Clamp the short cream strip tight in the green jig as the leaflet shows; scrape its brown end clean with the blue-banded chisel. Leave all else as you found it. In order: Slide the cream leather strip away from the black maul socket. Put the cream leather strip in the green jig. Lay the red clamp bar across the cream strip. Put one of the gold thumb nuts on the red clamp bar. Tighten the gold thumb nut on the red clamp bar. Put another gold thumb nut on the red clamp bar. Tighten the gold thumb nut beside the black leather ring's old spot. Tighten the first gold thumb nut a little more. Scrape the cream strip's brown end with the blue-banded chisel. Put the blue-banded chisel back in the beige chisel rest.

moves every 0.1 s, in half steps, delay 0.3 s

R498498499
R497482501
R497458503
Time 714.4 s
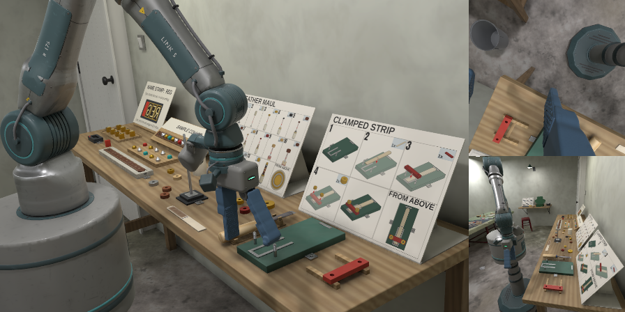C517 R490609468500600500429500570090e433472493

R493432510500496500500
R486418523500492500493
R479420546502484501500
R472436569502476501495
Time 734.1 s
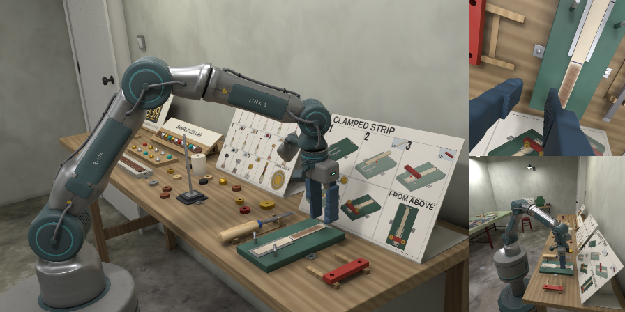C517 R541632527501600507445494583036e449538518

R511506405500502506500
R509516419501502504500
R506528449
R501532477499500502500
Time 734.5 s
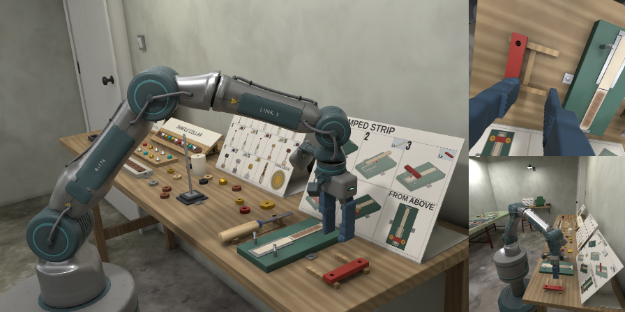C517 R544633503496600509446490584040e455543508

R499520496
hold
hold
R496498499
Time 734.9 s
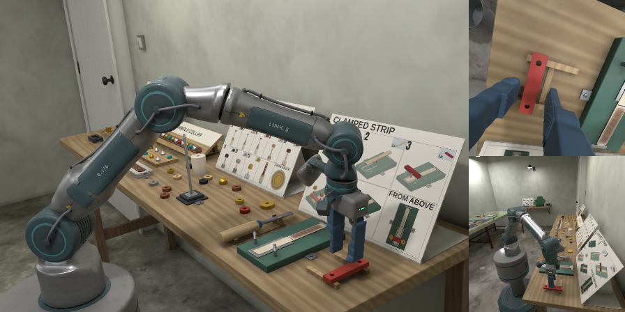C517 R545639498494599509446489584040e458547505

R496500499
R499514497
R501528498
R503536497
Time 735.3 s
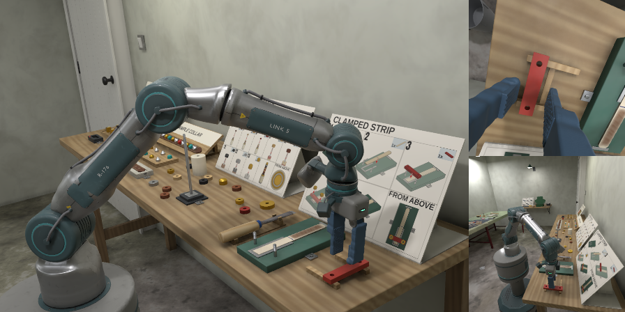C517 R545639498494599509446490584040e458547505

R503532497
R501524496
R499516497499500497475
R498506499
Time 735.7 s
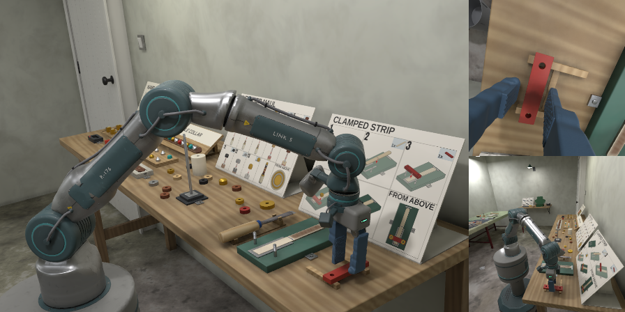C517 R546647497494599509446490584040e461550504

R497500501500500500500
hold
hold
hold
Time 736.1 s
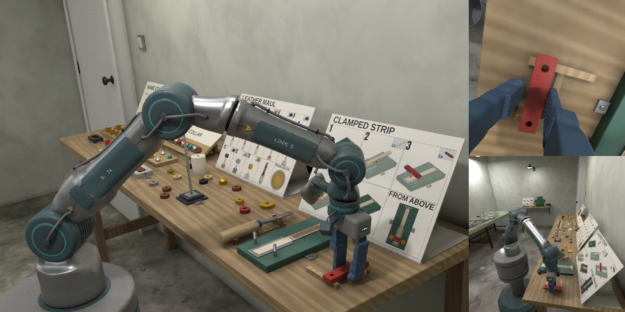C517 R546649497495600508446490584025e461551504

R498494499
R498478499
R493456502500496500500
R480432508500484500500
R465422518500468500500
R439436533500442500500
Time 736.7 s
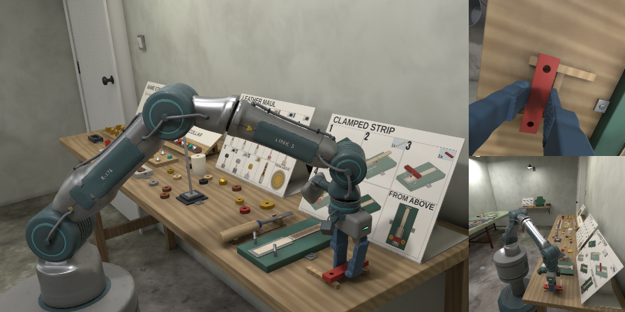C517 R546645497494599508445490583025e460549504

R418462545500420500500
R408482552500410500500
R405492554499408502500
R403498553499406502500
